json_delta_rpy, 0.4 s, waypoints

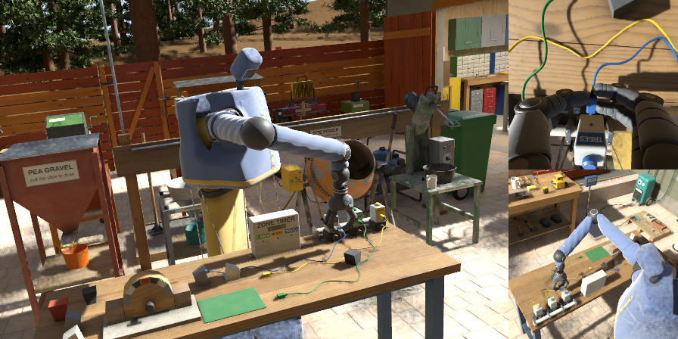R 649 -213 74, -5 5 -100, -66 -75 0, 7, tips 0 -18 158, 15 9 160, -15 14 160. Base. Camera 1324 -1892 852, -53 81 -25, 85 52 -9

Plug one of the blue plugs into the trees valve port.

{"arm": {"position": {"x": -8.6, "y": 6.8, "z": -4.0}, "rotation": {"roll": -0.3, "pitch": 0.8, "yaw": 1.3}, "grip": 0.00, "thumb": {"thumb_x": 0.0, "thumb_y": 19.7, "thumb_z": -13.3}, "index": {"index_x": 0.0, "index_y": -15.7, "index_z": -10.1}, "middle": {"middle_x": 0.0, "middle_y": -17.3, "middle_z": -9.6}}}
